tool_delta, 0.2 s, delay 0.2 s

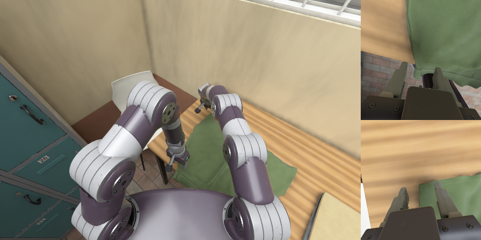R 194 742 644, 30 92 26, 77 -7 -64, 53. L -4 745 294, 7 100 -6, 84 -9 -54, 52. Base. Camera 1612, 0 80 60, 100 0 0

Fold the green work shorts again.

R487496532499501501497 L500496533500501500497 B500500500
